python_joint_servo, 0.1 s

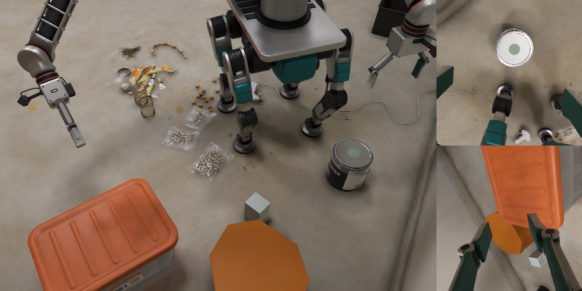R joints -3 53 -8 31 -45 64 -47, 335 -750 465, 70 21 -68, -65 -19 -73, 55. L joints 26 29 -46 107 68 -116 87, 426 202 520, 0 0 -100, 0 -100 0, 144. Torso joints 186. Camera 1157 -538 1301, -63 16 -76, 27 96 -2
right.servo_j([-0.053, 0.927, -0.146, 0.548, -0.778, 1.124, -0.824])
right.gripper.move(0.055)
left.servo_j([0.453, 0.508, -0.810, 1.876, 1.193, -2.025, 1.526])
left.gripper.move(0.144)
torso.move(0.186)

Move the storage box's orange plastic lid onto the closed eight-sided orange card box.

right.servo_j([-0.030, 0.921, -0.160, 0.517, -0.778, 1.140, -0.841])
left.servo_j([0.453, 0.508, -0.813, 1.872, 1.188, -2.018, 1.523])
torso.move(0.185)
